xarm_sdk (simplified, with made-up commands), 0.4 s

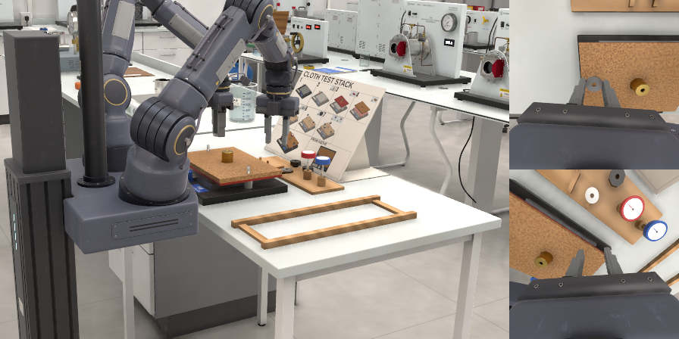R 493 38 133, 0 0 -100, 65 -76 0, 37. L 409 226 124, 1 0 -100, -8 -100 0, 30. Base. Camera -478 -1538 593, 48 83 -28, 87 -49 2
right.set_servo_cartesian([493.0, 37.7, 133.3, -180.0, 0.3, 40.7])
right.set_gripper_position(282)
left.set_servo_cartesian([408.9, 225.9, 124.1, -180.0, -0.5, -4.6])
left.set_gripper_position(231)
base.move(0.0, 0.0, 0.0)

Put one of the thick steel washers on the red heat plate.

right.set_servo_cartesian([533.0, 68.3, 129.3, -179.9, 0.1, 22.5])
left.set_servo_cartesian([381.5, 238.8, 101.5, -179.7, 0.0, -0.1])
left.set_gripper_position(170)
